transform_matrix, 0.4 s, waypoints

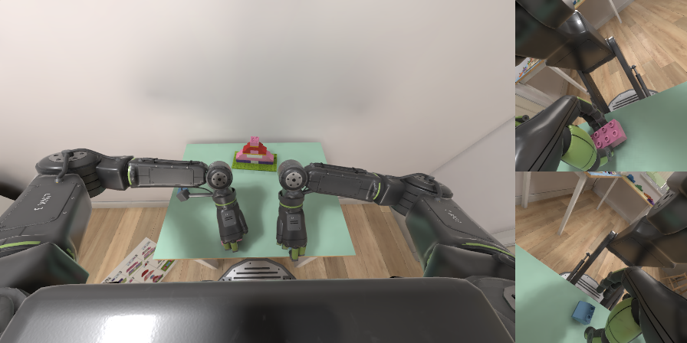R 220 -108 804, 0 -1 -100, -100 -3 0, 55, tips 15 12 124, 23 82 126, 6 81 125, -10 40 66, -21 39 60. L 238 82 779, -1 0 -100, 97 25 -1, 26, tips 15 -26 124, 24 -67 125, 7 -67 125, -10 -42 56, -22 -42 51. Base. Head -1 55. Camera 94 -1 1346, 57 -1 -82, -2 -100 0
right matrix: 0.031 -1.000 -0.004 0.220 -0.999 -0.031 -0.010 -0.108 0.010 0.004 -1.000 0.804; gripper: 0.055; thumb: 0.015 0.012 0.124; index: 0.023 0.082 0.126; middle: 0.006 0.081 0.125; ring: -0.010 0.040 0.066; little: -0.021 0.039 0.060
left matrix: -0.255 0.967 -0.008 0.238 0.967 0.255 -0.003 0.082 -0.001 -0.009 -1.000 0.779; gripper: 0.026; thumb: 0.015 -0.026 0.124; index: 0.024 -0.067 0.125; middle: 0.007 -0.067 0.125; ring: -0.010 -0.042 0.056; little: -0.022 -0.042 0.051
base: 0.000 0.000 0.000
head: -0.016 0.960

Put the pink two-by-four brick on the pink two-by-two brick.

right matrix: 0.030 -1.000 -0.004 0.220 -1.000 -0.030 -0.010 -0.108 0.010 0.004 -1.000 0.805; middle: 0.006 0.081 0.126; ring: -0.010 0.040 0.065; little: -0.021 0.039 0.059
left matrix: -0.652 0.758 -0.015 0.292 0.758 0.652 -0.007 0.069 0.004 -0.016 -1.000 0.844; gripper: 0.011; thumb: 0.017 -0.051 0.116; index: 0.022 -0.056 0.121; middle: 0.005 -0.054 0.120; ring: -0.011 -0.042 0.056; little: -0.021 -0.042 0.051
head: -0.019 0.958
